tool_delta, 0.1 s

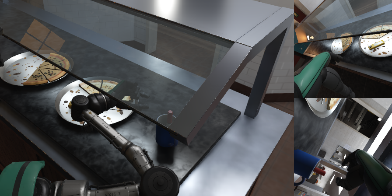R 15 559 724, 99 16 -3, 4 -5 100, 22, tips 15 21 124, 15 73 125, 6 43 74, -10 41 66, -21 39 59. L -434 438 679, 1 100 0, 10 0 -100, 96, tips 15 12 123, 21 -106 124, 4 -106 125, -13 -107 122, -28 -104 102. Camera 739, 2 60 80, 100 -4 0

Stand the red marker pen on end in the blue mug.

R500500497500500500499t500501500i499500500m500500499r500500500l500499500 L500500500
